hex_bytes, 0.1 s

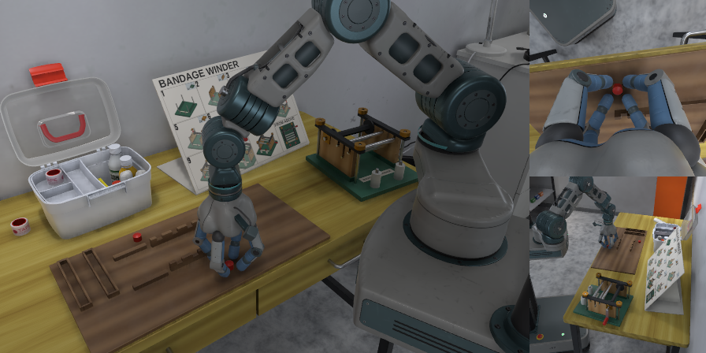R -69 596 658, 0 100 0, -96 0 27, 30, tips 0 -25 157, 25 0 157, 0 25 157, -25 0 157. Base. Camera 624, 0 52 85, 100 0 0

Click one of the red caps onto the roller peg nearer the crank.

7FD80380C800800800D04800800800800800800800800800800800800800800800
